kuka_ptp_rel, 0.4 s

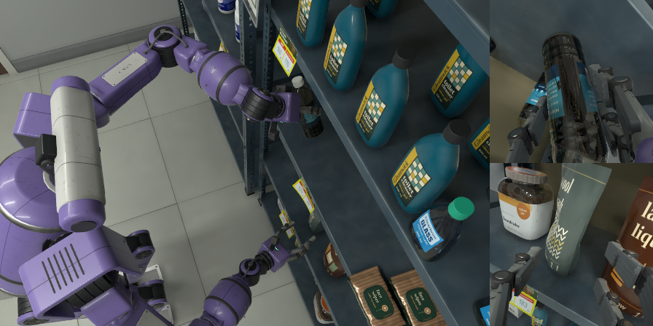R joints 41 38 -38 81 -62 -16 -77, 679 -125 630, 89 33 -31, 35 -94 0, 80. L joints 109 60 -68 101 -136 83 -59, 768 120 1015, 72 16 -68, -60 65 -48, 58. Torso joints 374. Camera 351 -514 2027, 15 46 -88, 94 -35 -2

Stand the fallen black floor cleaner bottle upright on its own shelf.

L: PTP_REL {A1 4.62, A2 0.08, A3 -7.67, A4 0.00, A5 0.25, A6 -1.27, A7 -27.72}
L: GRIP(39.8)
